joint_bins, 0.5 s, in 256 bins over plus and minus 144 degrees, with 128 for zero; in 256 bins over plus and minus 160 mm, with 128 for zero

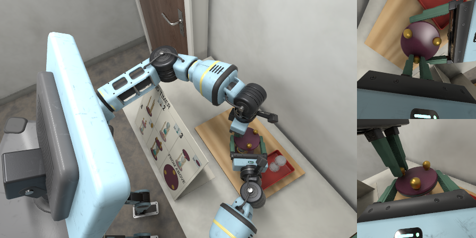R joints 83 -1 -56 57 -67 38 112, 612 188 133, 16 98 -14, 99 -16 -1, 95. L joints 122 33 -91 80 -85 94 -168, 584 209 165, 0 0 -100, -57 -82 0, 17. Torso joints 421. Base. Camera 402 -124 886, -4 50 -86, 99 -9 -10

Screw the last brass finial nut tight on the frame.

128 128 128 128 128 128 128 195 128 128 128 128 128 128 165 63 128 128 128 128
